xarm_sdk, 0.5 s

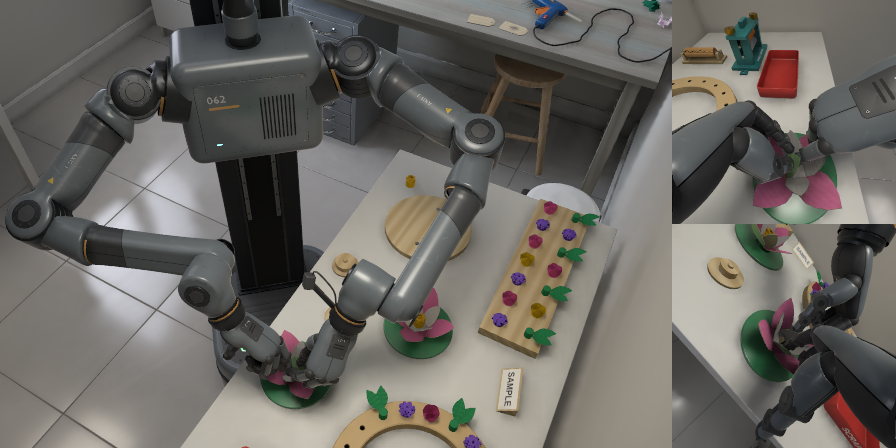R 531 -67 42, 10 -18 -98, 50 86 -11, 72, tips 17 -13 122, 29 106 123, 6 44 75, -13 40 67. L 560 9 60, -33 -41 -85, -93 31 21, 0, tips 15 -37 123, 24 -56 125, 6 -44 75, -13 -40 67. Base. Camera 1092 -36 1069, -64 13 -75, 20 98 0
right.set_servo_cartesian([530.5, -66.8, 41.6, -173.6, 10.1, 151.0])
right.set_gripper_position(637)
right.move_thumb(16.8, -13.2, 121.7)
right.move_index(29.1, 106.4, 123.0)
right.move_middle(5.6, 44.1, 75.1)
right.move_ring(-13.1, 39.9, 66.8)
left.set_servo_cartesian([559.6, 9.2, 60.1, 165.9, -28.7, -101.3])
left.set_gripper_position(0)
left.move_thumb(14.9, -37.5, 122.8)
left.move_index(24.3, -56.4, 125.0)
left.move_middle(5.6, -43.7, 75.3)
left.move_ring(-13.1, -40.1, 66.6)
base.move(0.0, 0.0, 0.0)

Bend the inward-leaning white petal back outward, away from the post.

right.set_servo_cartesian([529.9, -68.2, 36.5, -172.2, 10.1, 151.2])
right.set_gripper_position(594)
right.move_thumb(16.8, -13.3, 122.3)
right.move_index(28.1, 96.2, 126.0)
right.move_middle(5.6, 44.2, 75.1)
right.move_ring(-13.2, 39.8, 66.8)
left.set_servo_cartesian([561.7, 16.6, 58.4, 165.7, -28.9, -101.3])
left.move_thumb(18.6, -35.3, 124.1)
left.move_index(25.0, -56.5, 125.1)
left.move_middle(5.6, -43.7, 75.4)
left.move_ring(-13.2, -39.8, 67.0)
